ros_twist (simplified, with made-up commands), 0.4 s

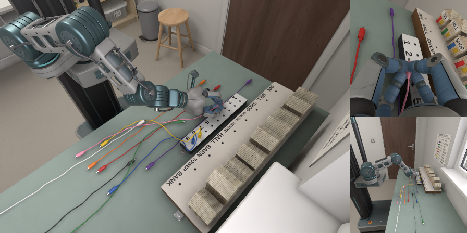R 593 206 787, 46 76 -46, 79 -59 -17, 7, tips 0 -10 152, 8 0 151, 0 16 155, -16 0 156. Camera 841 -270 1404, -43 41 -80, 74 68 -5

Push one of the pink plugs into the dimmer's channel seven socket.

twist: {linear: {x: -0.020, y: 0.003, z: 0.034}, angular: {x: -0.10, y: 0.02, z: -0.06}}
gripper: {position: 0.000}
thumb: {thumb_x: 0.000, thumb_y: -0.015, thumb_z: 0.011}
index: {index_x: 0.021, index_y: 0.000, index_z: 0.019}
middle: {middle_x: 0.000, middle_y: 0.024, middle_z: 0.020}
ring: {ring_x: -0.021, ring_y: 0.000, ring_z: 0.022}
